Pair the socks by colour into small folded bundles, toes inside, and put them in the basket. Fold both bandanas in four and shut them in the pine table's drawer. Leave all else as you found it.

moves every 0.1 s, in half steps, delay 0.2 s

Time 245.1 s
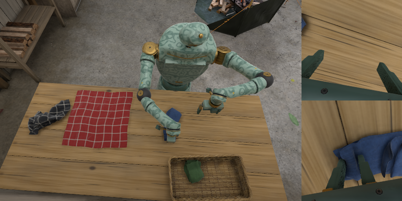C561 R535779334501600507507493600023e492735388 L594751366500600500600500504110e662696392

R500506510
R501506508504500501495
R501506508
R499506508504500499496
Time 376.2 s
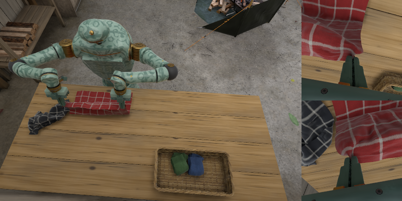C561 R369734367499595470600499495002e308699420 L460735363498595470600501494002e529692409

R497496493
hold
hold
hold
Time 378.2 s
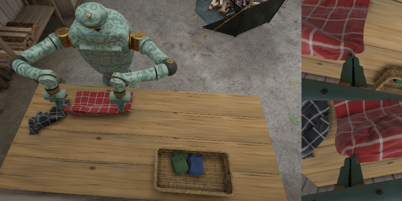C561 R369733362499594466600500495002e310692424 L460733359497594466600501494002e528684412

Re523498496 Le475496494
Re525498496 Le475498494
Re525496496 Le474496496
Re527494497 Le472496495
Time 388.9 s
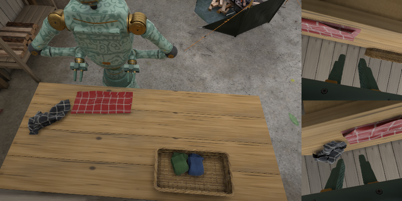C561 R369760431495543410600500494030e303721477 L466761430496535406600499496028e540727481

Le489502553
Le484502556
L503504505e478504557
L503504505500500500500e471506560
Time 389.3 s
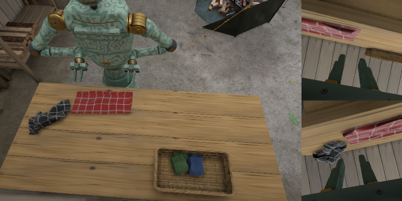C561 R369760431495543410600500494030e303721477 L466761430496535406600499495028e538726500

R500502498502500500500 L500502498502500500500e467510547
R500498478506500501500 L498496477506500501500e472522509
R501494460510500500500 L497492457510500500500
R502494452512500500500e495474446 L495492448514500500500
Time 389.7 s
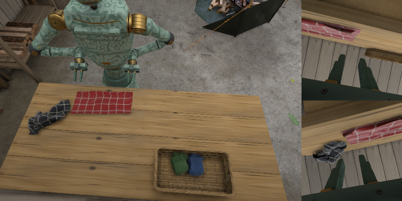C561 R369760430495543410600500494030e302721477 L466761430496536407600500495028e535725512

R502492454512498500500e495470444 L494490450514500500500
R503492460510498500500e497470449 L493490456514500500500
R500492464510500500500 L495492459514500498500
R502494466512500500500 L494494462514502498500
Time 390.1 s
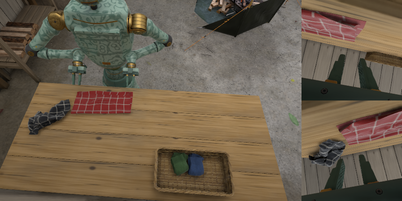C561 R369758419495551414600500494030e301716469 L465758418496545411600500495028e531731506

R501498470514498500500 L496496465514502498500
R500498474518498499500 L495498469520500499500
R500500476522500500500 L495498473527498499500
R502500476524500500500 L494498475529500499500e445546421
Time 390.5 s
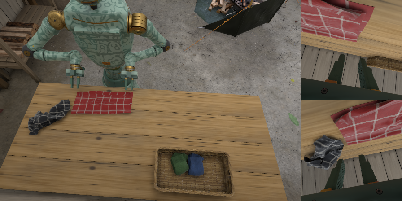C561 R370756411496559419600500495030e301712464 L464756409496554416600500495028e525737499

R502498478527500499500 L494500475529500499500
R501498480527500499500 L496500477529500499500
R501500482527500499500e506466452 L495500481531500499500
R502502488527500499500e508468453 L495502485531502499500
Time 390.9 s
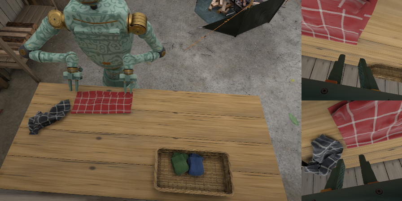C561 R370755406496571429600500495030e300709459 L463756403497568427600500495028e518742492

R501500492526500500500 L496504489529500499500
R500502498526500500500 L497504495529500499500
R502504502527500499500 L497504504529500499500
R501506508529500499500 L499506508529500497500
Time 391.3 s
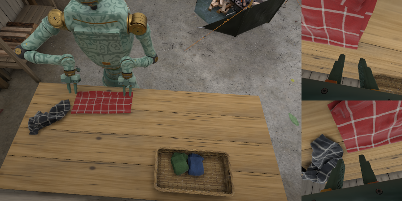C561 R370755402497584446600501495030e301702452 L463755398497583445600501495028e499750481

R502506511529500499500 L500508510529500497500e402500446
R502508511529500499500 L500508510527500497500e407494449
R502510511527500499500 L498506510516500499500e449492455
Le514494452
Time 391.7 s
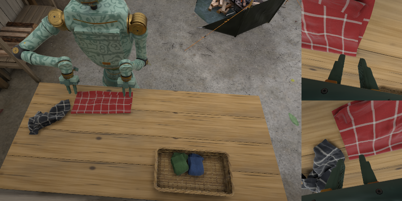C561 R370755403498593464600500495030e302698448 L462756399497593463600501495028e479750477

Le566496445
L503500505e592490437
L501498504e602482428
Le611470422
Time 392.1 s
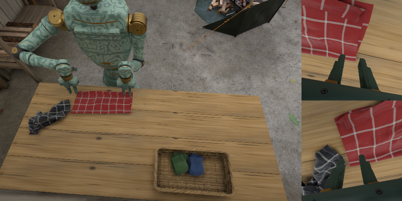C561 R370756403499596472600500495030e302698447 L462757399498595468600501495028e486750473

Le610458416
L501498504e602446414
Le587440418
Le572436423
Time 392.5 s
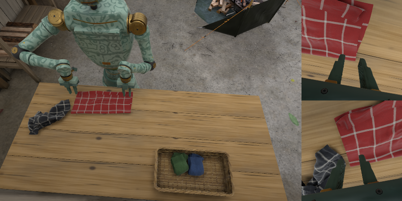C561 R370756403499596472600500495030e302698447 L462757400498595468600500495028e510743462

Le559434427
Le549432429
L498500502e540430432
Le529430438
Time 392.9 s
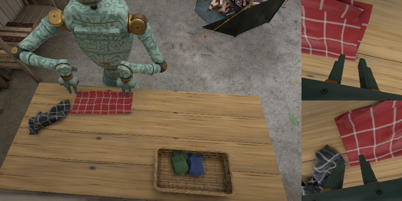C561 R370756403499596472600500495030e302698447 L462757400499595468600500496028e525730449

R501502506508500501500 L499502506506502499500e518436444
R500508510518500499500 L498504510518502499500e500456451
R502512513527500499500 L498510512526500500500
R502514513529500499500 L498512514529500499500
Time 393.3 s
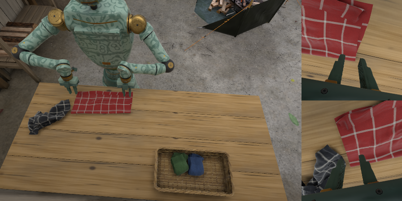C561 R370757404498597476600500495030e303697446 L462757400499596471600500495028e532717440

R502514513529500499500 L499514516529500499500
R500516514529500499500 L499514516529500499500
R500518514529500499500 L499516516529500499500
R502518514529500499500 L497518518529500499500
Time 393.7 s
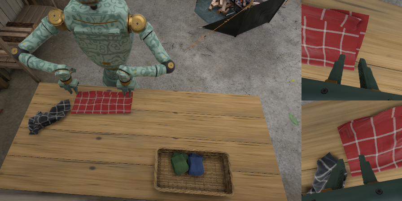C561 R370759405500600493600500495030e304696444 L462759402499599488600500495028e531715437

R502518514529500499500 L499520520529500499500
R502520514529500499500 L499520520529502499500
R500516512520500499500 L499516516523500498500
R501510508510500500500
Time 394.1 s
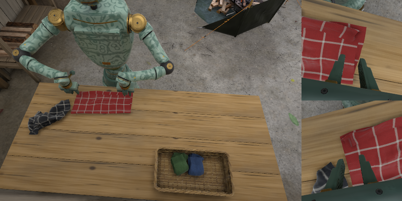C561 R370763408501599517600500495030e308697440 L462763405500599512600500495028e528714433

L499502506502500500500
hold
hold
R499500504
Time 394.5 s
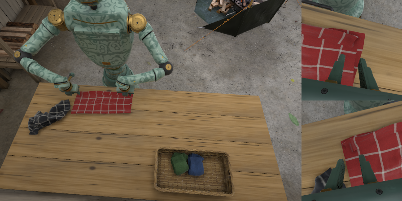C561 R370765409501597524600500495030e309697439 L462765407501598520600500495028e527714433

hold
L500498502
hold
hold
hold
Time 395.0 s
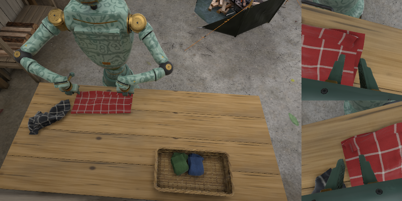C561 R370764409501597524600500495030e309697439 L462764407500598520600501495028e527714433

R502516514 L497516516
R501530527 L495528528
R500536533 L494534534
R500532526 L493530529e476530508
R501528520 L494530523
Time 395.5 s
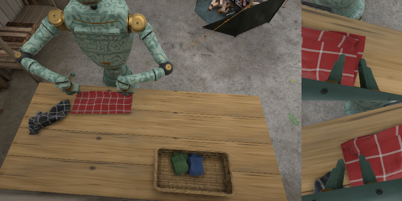C561 R370768412501597524600500495030e308700441 L461768410500598520600500495028e527716435

R502524514 L498526514
R501524508 L501524508
R501522506 L501522504
R499520504 L500520502
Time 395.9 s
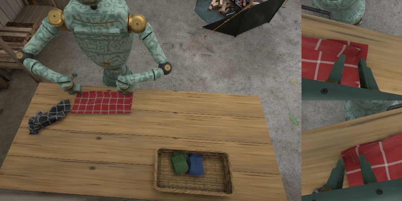C561 R370773415501597524600500495030e308702442 L460773413500598520600501495028e526720438

R499518504 L499518504
R500516502 L499514504
R500510502 L500510502
L500506502
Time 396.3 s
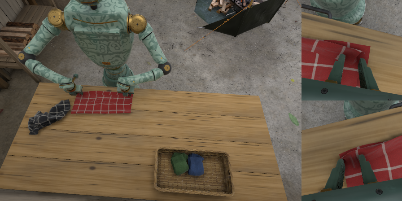C561 R370777415501597524600500495030e309704443 L460777414500598520600501495028e526722439

R499502504
hold
R501502504500500500495 L502500502500500500497
hold
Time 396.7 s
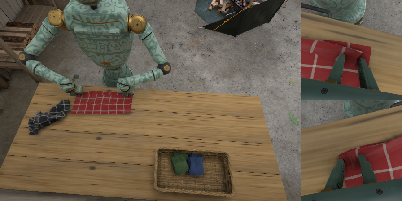C561 R370778415501597524600500495030e309705443 L460778414500598520600501495028e525723440

L500502502
L499502504
R500502502500500500495 L499502504500500498495
R502502502 L499500504
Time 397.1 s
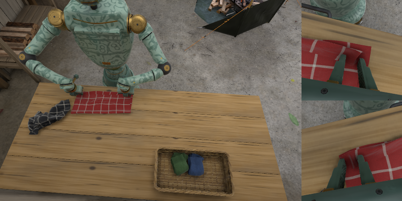C561 R370778415502597524600500495025e309705443 L460779414500598520600501495025e526723440

R502502502500500502495 L498500502498500500495
R504502503 L498500502
R504502503500498500495 L497502504500500500495
R504502503 L495502503
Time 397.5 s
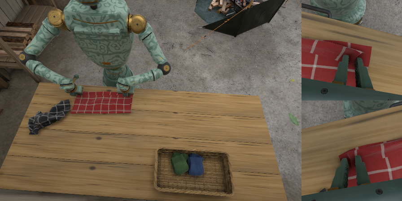C561 R371778415501597524600500495015e310705443 L460778414501598520600500495015e525723439

R503502505500500500497 L495502503
R505502505 L497500504
L497500504
R502502502
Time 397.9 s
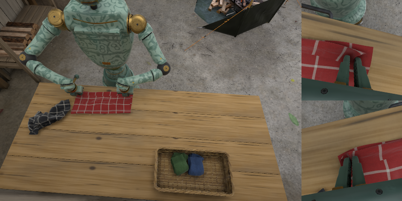C561 R372778415501597525600500495005e310705442 L459779414501598520600500495010e525723439

L500502502498500500503
hold
R501502504500500500495 L500500502500500500488
hold
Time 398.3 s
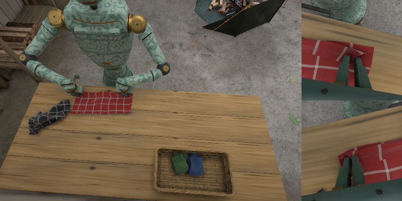C561 R372778415501597525600500495005e311705442 L459779414501598520600500495013e524723439

hold
L499502504
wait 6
R500500502 L502500502
R500496502498500502500 L500496500498500500500
R500490500496500501500 L500490498496500499500
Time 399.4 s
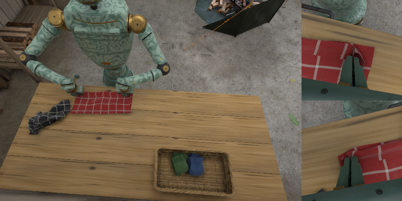C561 R372778415502597525600500495002e311705442 L459778414500598520600501495002e524723439

R499482496494500501500 L501480494494500499500
R499472494494500501500 L499470492494500499500
R499462492496500501500 L500462490494500499500
R499456492496500501500 L500456488496500499500e487484471
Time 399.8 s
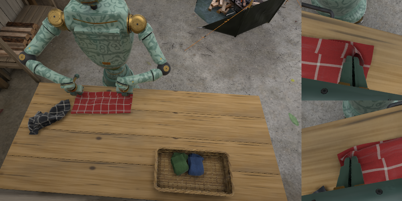C561 R372776414501597522600500495002e310704442 L459776413500598518600500495002e525722438

R498450489496500501500 L499450484496500501500
R498450489496500501500 L498448486496500501500
R499466494496500499500 L499466492496500499500
hold
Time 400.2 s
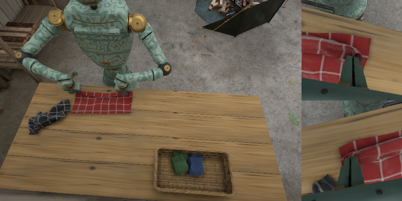C561 R372767412501598519600500495002e308699440 L458767410500599514600501495002e526717434

L500500502
hold
hold
hold
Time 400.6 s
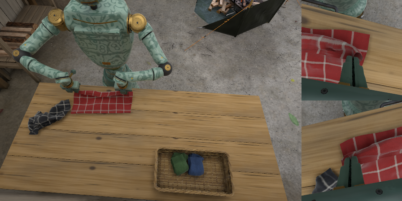C561 R372762411501598517600500495002e307696440 L458762408500599513600500495002e526714432

hold
R500500502
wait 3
R499478484492500501500 L499476482492500501500
R498454465484500501500 L497454459484500501500
R497442457481500503500 L498442451480500501500
R499444457481500503500 L500442451480500501500e480482472
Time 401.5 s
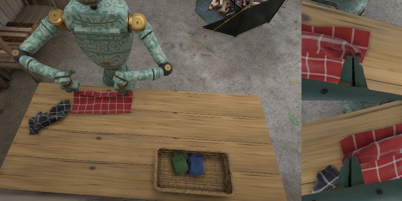C561 R371759408501599513600500495002e307696440 L458759405500600509600501495002e526713431

R501444458480500501500 L502442452480500501500
R503444458480500501500 L502442454480500501500
R505442460480500501500 L504442456480500501500
R506442463479500502500 L505442458480500501500
